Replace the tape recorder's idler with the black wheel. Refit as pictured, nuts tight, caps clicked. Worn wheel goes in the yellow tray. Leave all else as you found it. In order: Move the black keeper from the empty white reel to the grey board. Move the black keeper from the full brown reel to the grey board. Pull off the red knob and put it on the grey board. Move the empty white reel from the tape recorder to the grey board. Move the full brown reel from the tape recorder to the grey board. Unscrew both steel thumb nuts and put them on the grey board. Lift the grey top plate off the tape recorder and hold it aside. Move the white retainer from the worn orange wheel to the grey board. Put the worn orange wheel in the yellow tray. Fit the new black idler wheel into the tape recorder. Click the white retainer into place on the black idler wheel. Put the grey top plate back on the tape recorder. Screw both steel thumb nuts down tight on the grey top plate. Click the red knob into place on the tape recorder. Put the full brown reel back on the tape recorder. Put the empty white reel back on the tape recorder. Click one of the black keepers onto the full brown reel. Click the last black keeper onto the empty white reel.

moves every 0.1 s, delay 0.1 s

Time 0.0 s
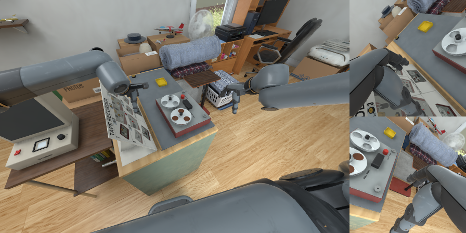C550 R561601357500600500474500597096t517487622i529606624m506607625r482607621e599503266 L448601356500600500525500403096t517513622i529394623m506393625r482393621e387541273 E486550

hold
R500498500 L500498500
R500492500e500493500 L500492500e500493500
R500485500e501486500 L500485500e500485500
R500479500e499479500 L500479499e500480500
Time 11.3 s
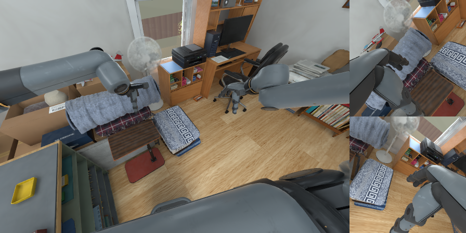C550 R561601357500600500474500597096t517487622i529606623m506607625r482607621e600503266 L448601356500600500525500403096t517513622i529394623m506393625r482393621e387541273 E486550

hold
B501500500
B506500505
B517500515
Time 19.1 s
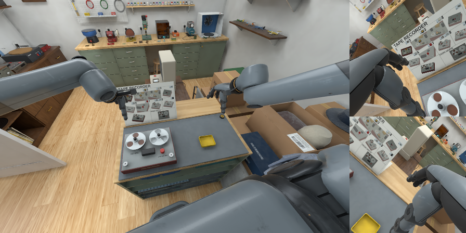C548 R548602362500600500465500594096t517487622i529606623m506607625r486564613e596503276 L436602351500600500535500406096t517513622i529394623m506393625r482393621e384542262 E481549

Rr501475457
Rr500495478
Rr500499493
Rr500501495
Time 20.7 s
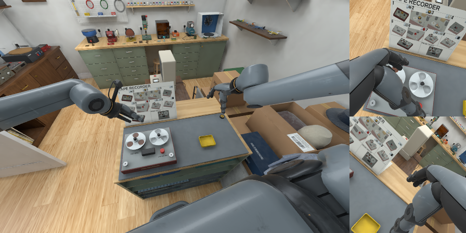C548 R548602362500600500465500594096t517487622i529606623m506607625r487541567e596504276 L454606340575565511559441445096t517513622i529394623m506393625r482393621e378547252 E481549

L508494494482462460500e492505482
L501493497479459459500e492505481
L493493500477456458500e492506478
L486494502475454457500e494505479
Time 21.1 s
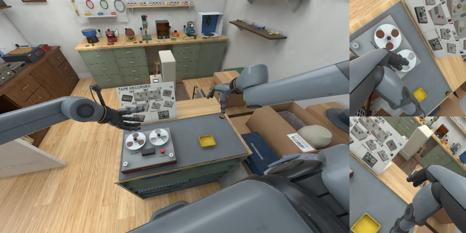C548 R548602362500600500465500594096t517487622i529606623m506607625r487541567e596503275 L455601340583521552525403499096t517513622i529394623m506393625r482393621e374548243 E481549

L479498504472453457500e494502479
L471502504470451457500e494503477
L465508503469450457500e495504477
L460512500469449457500e495501476
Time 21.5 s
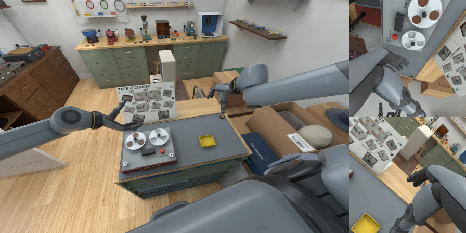C548 R548601362500600500465500594096t517487622i529606623m506607625r487541567e596503275 L441601343535513593447421531096t517513622i529394623m506393625r482393621e372549234 E481549

L456518496470449457500e496500476
L454524492471450458500
L455527488472450460500
L456529483474451462500
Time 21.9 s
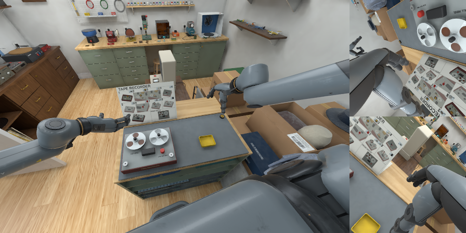C548 R548601362500600500465500594096t517487622i529606623m506607625r487541567e596503276 L419613339481551584402481490096t517513622i529394623m506393625r482393621e371548225 E481549

L458530478476452464500
L460531474478453467500
L464529472480455470500e501495485
L468527471483458473500e501493486
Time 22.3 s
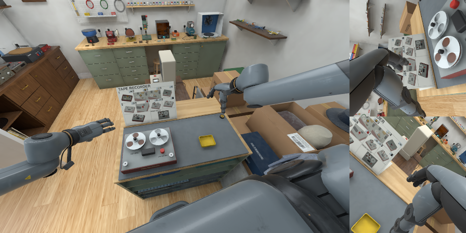C548 R548602362500600500465500594096t517487622i529606623m506607625r487541567e596503276 L401628327472587541433513427096t517513622i529394623m506393625r482393621e371547216 E481549

L472525472485461477500
L476524472487465480500
L479520474489469484500
L483516477491473487500
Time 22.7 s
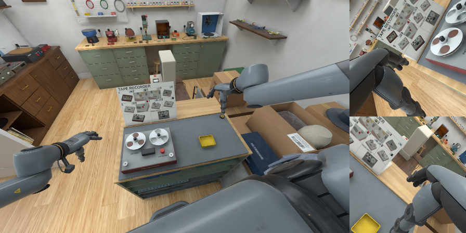C548 R548602362500600500465500594096t517487622i529606623m506607625r487541567e596503275 L390639313489599511486509401096t517513622i529394623m506393625r482393621e372546211 E481549

L487513480493478490500
L491510484494484493500
L494506489496489496500
L497503495498494498500
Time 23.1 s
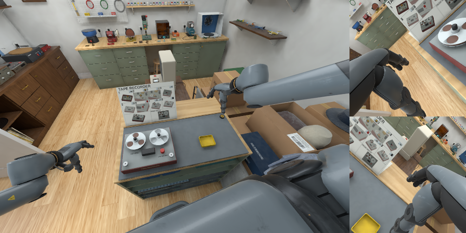C548 R548602362500600500465500594096t517487622i529606623m506607625r487541567e596503276 L386643305499600501514501401096t517513622i529394623m506393625r482393621e372545209 E481549

hold
L500500500
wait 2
R492503499t500504501i500497501m500496500
R482508498t500509502i499491501m500491500
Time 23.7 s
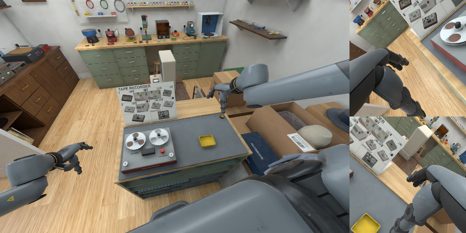C548 R548602362500600500465500594096t517487622i529606624m506607625r487541567e597504276 L386643305500600500515500401096t517513622i529394623m506393625r482393621e372545209 E481549

R472513497t500511501i499489501m500488500
R467515497t500512501i499488500m500488500
R471513497500501500500t500512500i499489500m500488500
R477510498t500512500i499488500m500488500
